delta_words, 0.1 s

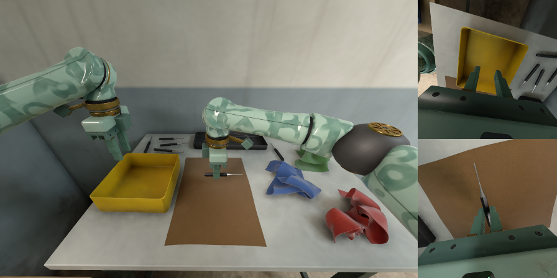R 26 344 339, 0 100 0, 0 0 -100, 12. L -253 244 326, -1 100 0, 0 0 100, 33. Base. Head 0 32. Camera 1244, 0 52 85, 100 0 0

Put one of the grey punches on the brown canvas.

R left 16 down 25 away 1 tipaway 0 close 4 L right 0 B500500500 E499500
